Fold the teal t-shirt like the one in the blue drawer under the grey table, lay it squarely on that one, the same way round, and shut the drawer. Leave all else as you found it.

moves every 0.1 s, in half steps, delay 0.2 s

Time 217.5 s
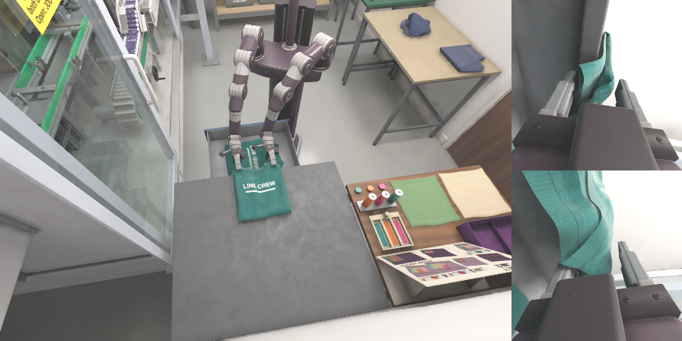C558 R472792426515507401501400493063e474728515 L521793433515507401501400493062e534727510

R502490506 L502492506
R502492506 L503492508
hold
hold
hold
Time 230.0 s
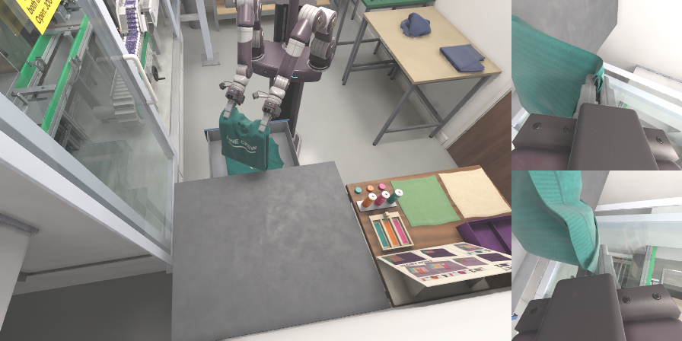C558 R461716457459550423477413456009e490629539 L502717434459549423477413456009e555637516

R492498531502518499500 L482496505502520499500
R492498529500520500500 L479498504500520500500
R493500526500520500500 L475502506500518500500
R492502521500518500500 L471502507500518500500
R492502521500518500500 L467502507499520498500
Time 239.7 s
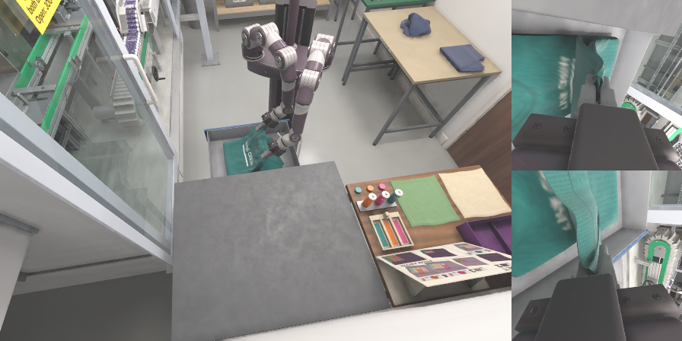C558 R498789498429569488432428489009e534681517 L506790449429569488432428488009e558688485

L498498501
L497498499
hold
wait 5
R505508504501500497500 L507506503499500498500
R513516506500500496500 L515514505500500496500
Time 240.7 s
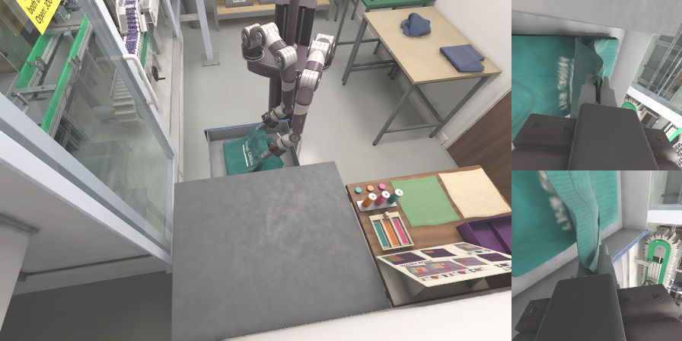C558 R498789498429569488432428489009e534682517 L506790449429569488432428488009e558688484

R516520506500500496500 L518518505501500494500
R516520506501500494500 L518518505501500494500
R516520506501500494500 L518518505500500496500
R516520506500500496500 L518520505498500494500
R516520506500500496500 L518518505
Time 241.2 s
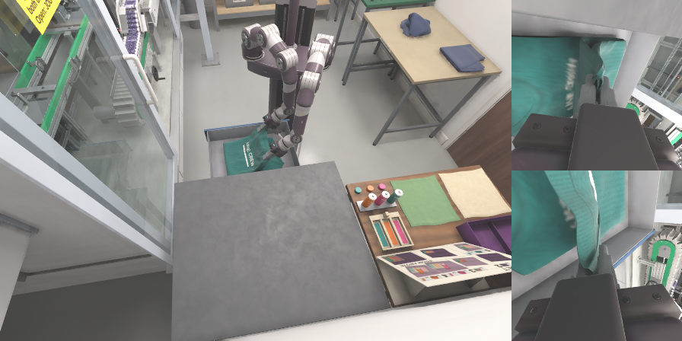C558 R501794499431571488430430488009e536686518 L510795450431571488430430488009e560691484

R516520506501500494500 L518518505500500496500
R516520506501500494500 L518520505501500494500
R513520506501500494500 L515522505501500494500
R513520506500500496500 L513520506500500496500
R513520506500498496500 L513520506500500496500
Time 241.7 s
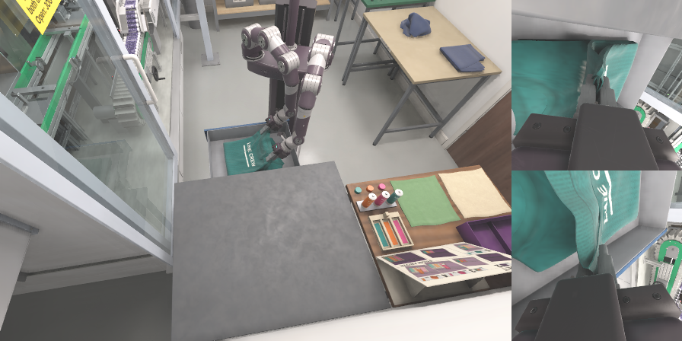C558 R506800500433574489427432488009e538690519 L514800451434574489427433488009e562694483

R513520506500498496500 L515520505500498496500
R513520506501500494500 L515518505500498496500
R513522506501500494500 L515520505500500496500
R511522507501500494500 L515522505501500494500
R513522506 L512522504501500494500
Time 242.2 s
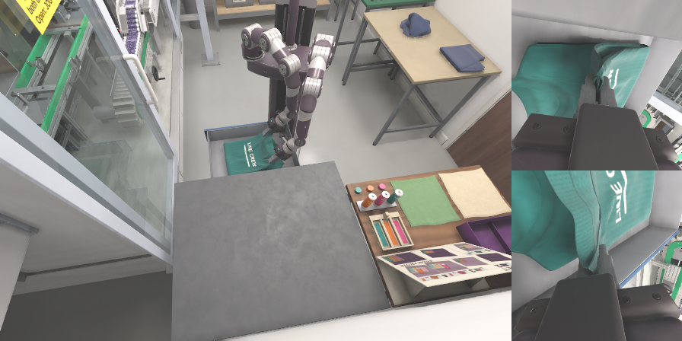C558 R509806501436576489425435487009e540695520 L518806452436576489425435487009e564698483

R510522505500500496500 L512522504498500494500
R510522505500500493500 L512520504498500494500
R510520505 L510520505500498496500
R507512503 L506512501
R502504503501500497500
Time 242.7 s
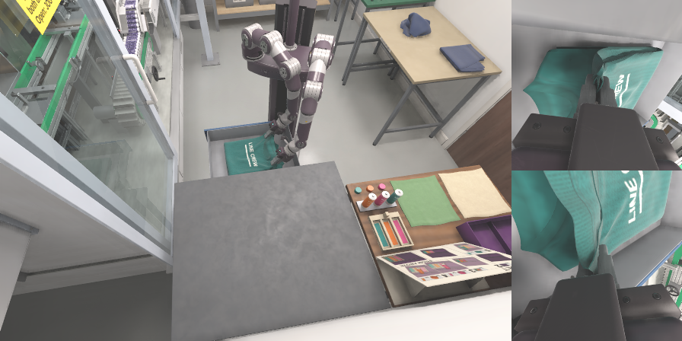C558 R513812502439578489423438486009e541700521 L522813452439578489423438487009e565703483

hold
hold
L499498503
R499500503 L501500502501500497500
R499504503 L502504503
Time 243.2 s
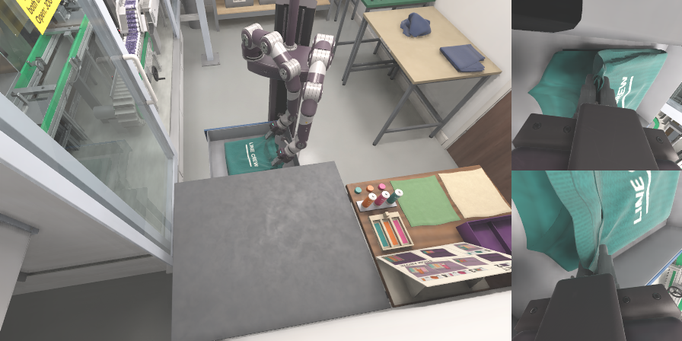C558 R513813502439579489422438486009e541700521 L522814452439579489423438486009e565704483

R502508503 L502508503
R504508502 L504508502499500498500
R504508502501500497500 L504506502
R502508503 L504508502501500497500
R502508503 L504508502
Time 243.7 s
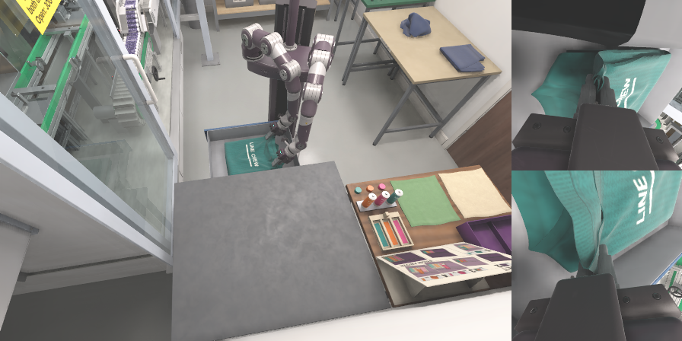C558 R514816502440579489422439486009e541703521 L523816453440579489422439486009e565706483

R504508502 L502508503
R502508503 L502506503500500496500
R503508505501500497500 L504508502
L502506503
hold
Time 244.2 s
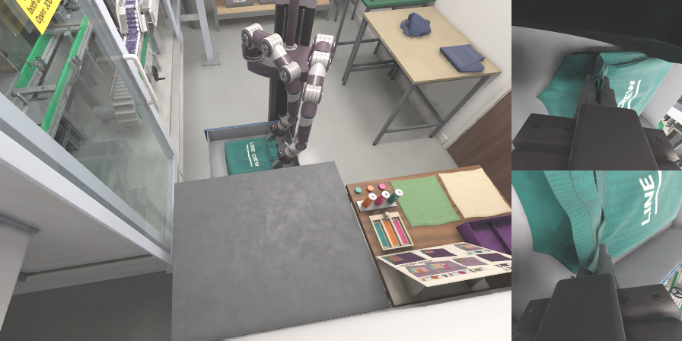C558 R515818502440579489422439486009e541705522 L524819453441580490421440486009e565708483

R499500503
R499502503499500498500
hold
hold
hold
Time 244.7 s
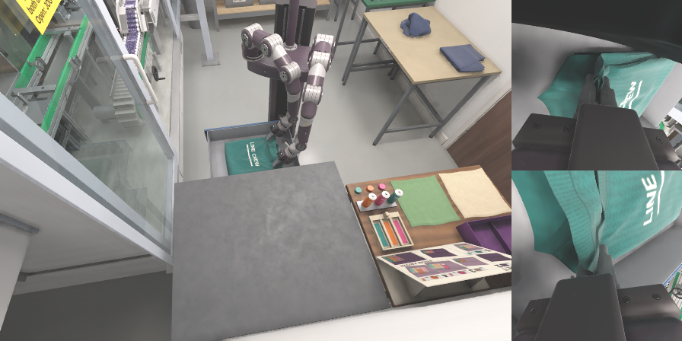C558 R515818502440579489422439486009e541705522 L524819453441580489421440486009e565708483

R501498502501500497500 L501498502
R501496502502500496500
R503494501501500494500 L504496502
R506494501501500494500 L506496501500500496500
R507494503 L506496501
R507496503501500497500 L506496501500500496500
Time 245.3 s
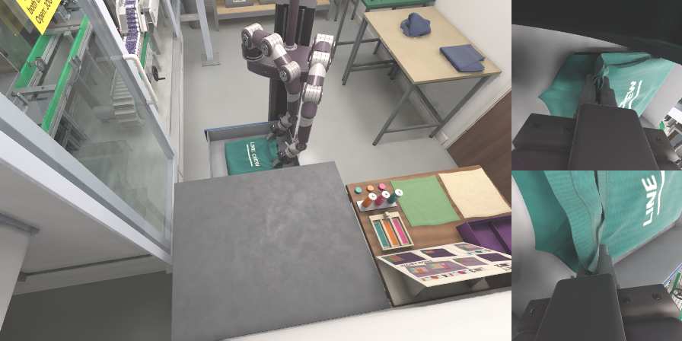C558 R516818502442581489421441485009e541703521 L525818453441580489421440486009e566707483

R507496503 L507496503
R507498503500500496500 L507496503501500497500
R505498504 L507498503501500497500
R502498503501502497500
L499498503
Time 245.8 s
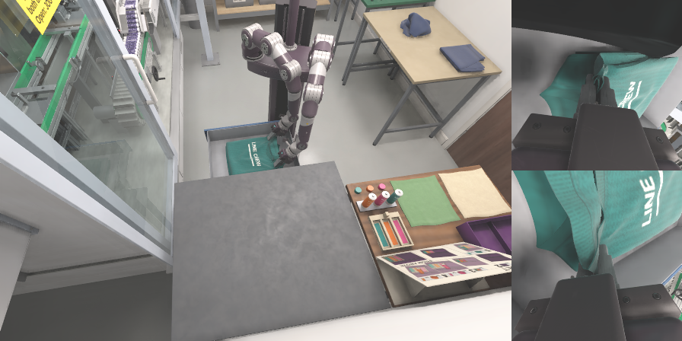C558 R518817502444582489419443485009e542702522 L527818453443582490420442486009e566706483

hold
hold
R499498503500498500519 L501496502500500500519
R502498503 L501494502
R502496503500500500500
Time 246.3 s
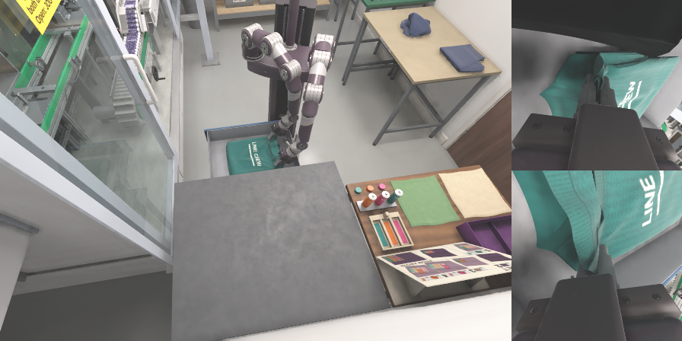C558 R518817502444582490419443485009e542702522 L527818453443582490419443486012e567705483

L499494503
hold
hold
hold
hold
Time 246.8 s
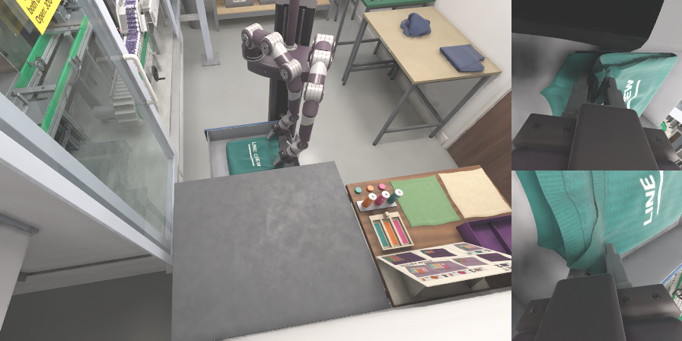C558 R518816503444582490419443485028e542702522 L527817453443582490419443486028e567705483

hold
R497498502
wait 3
R504494502 L502492503500498500500
R509488504 L507488503
R512484504 L509484504
R509484504 L510486505
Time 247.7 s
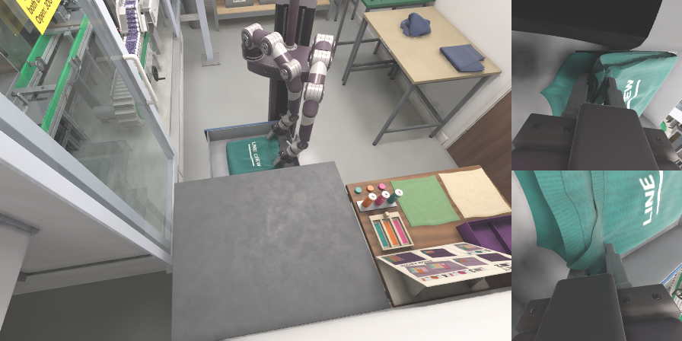C558 R519816503444582490419443485028e543701522 L528816453443582489420442485028e567703483

R509484504 L509484504
R509486504 L510486505501500497500
R509486504 L509486504
R509484504 L509484504
R509484504 L509484506
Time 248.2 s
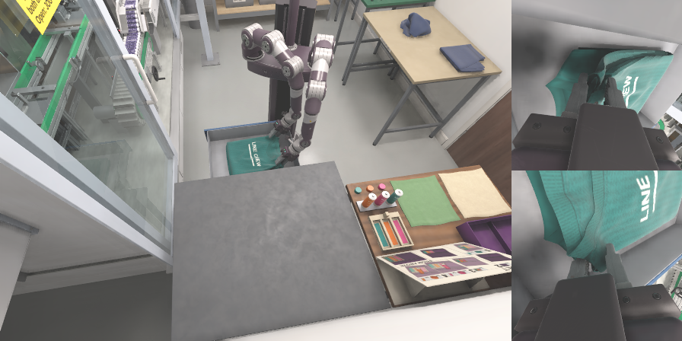C558 R522812503444582490419443485028e545697523 L531813454444582489419443485028e569699482

R509486504 L509484504
R509486504 L509486504
R509484504 L509484504
R510484505 L510484505
R510486505 L510484505
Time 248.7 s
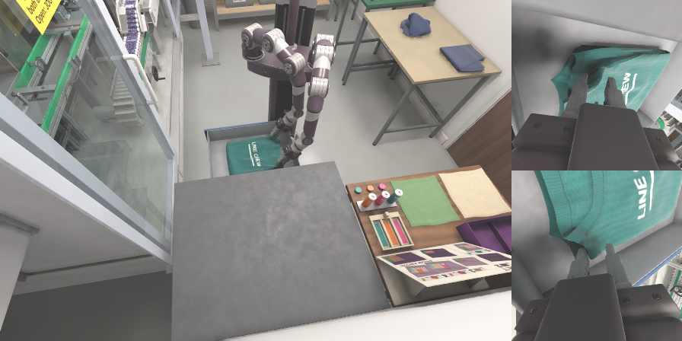C558 R525808503444582490419443485028e546694524 L533809454444582489419443485028e571695481

R511486502 L509486504
R511484502 L509484504
R509484504 L509484504
R508486505 L509486504
R505492504 L505490504
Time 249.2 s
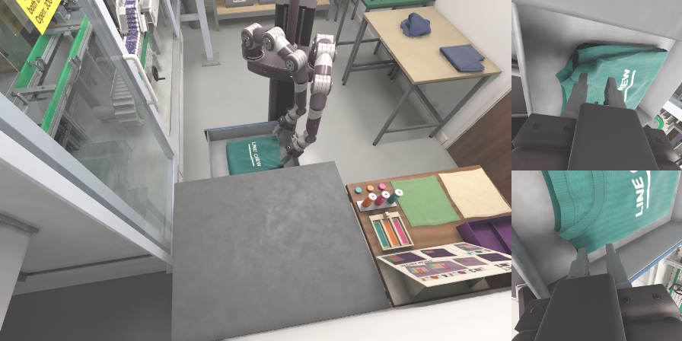C558 R528804504444582490419443485028e548690526 L536805455444582489419443485028e573691481

R501496502
hold
hold
R495476503500498500472 L508474505500498500540
R492454503499494498500 L514448508500498500540
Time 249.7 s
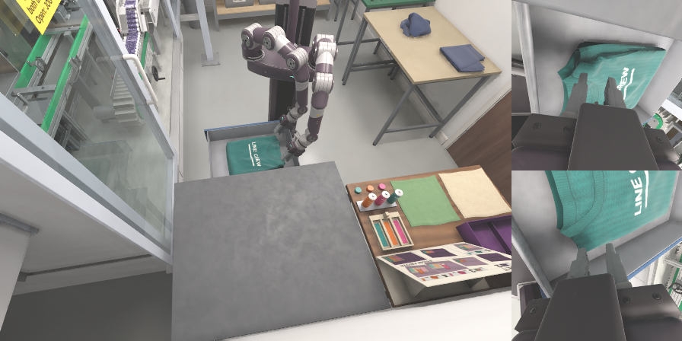C558 R529803504444582490419443485028e548690526 L538804455444582490419443485028e573690481

R492446503500492496500 L518436510498498501540
R490446504501492497500 L518436510498496501524
R489446502501494497500 L517438508501496502500
R490446499501494497500 L518438510
R487448501501492497500 L519440512500498500500
